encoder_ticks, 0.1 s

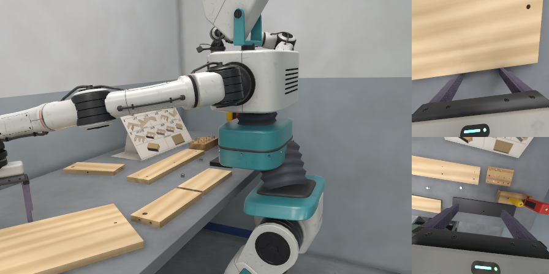R joints -8 113 30 113 -60 98 -147, 343 -375 286, 0 0 -100, 0 -100 0, 128. L joints 81 47 -93 36 -87 81 -44, 554 530 16, -3 1 -100, 55 84 -1, 110. Torso joints 318. Base. Camera -290 1016 420, 44 -87 -21, -89 -45 -3
1956,3338,2385,3335,1361,3167,377,128,2972,2580,989,2460,1061,2969,1549,110,318,0,0,2048

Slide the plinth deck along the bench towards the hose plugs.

1957,3337,2385,3336,1361,3168,378,128,2970,2620,983,2477,1054,2980,1584,110,318,0,0,2048
